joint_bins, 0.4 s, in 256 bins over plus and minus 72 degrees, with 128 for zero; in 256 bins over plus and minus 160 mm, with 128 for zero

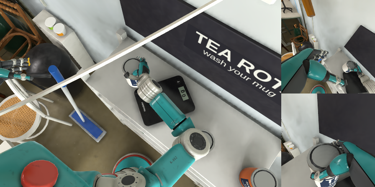R joints 36 52 -44 100 -147 41 -86, 433 -164 150, 39 64 -67, 86 -52 0, 63, tips 11 -7 80, 13 78 76, 2 77 78, -9 76 77, -19 72 65. L joints -17 135 52 114 116 -50 119, 325 59 430, 21 -81 -55, -80 -47 38, 63, tips 10 8 81, 14 -69 82, 3 -70 83, -8 -70 80, -19 -69 68. Torso joints 729. Camera 90 -221 839, 33 5 -94, -9 -99 -8

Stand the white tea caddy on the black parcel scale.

96 168 139 147 130 99 143 242 127 128 127 128 127 128 128 128 128 128 128 128 128 128 128 128 128 128 128 128 128 128 255 128 128 128 128 128 128 128 128 128 128 128 128 128 128 128 128
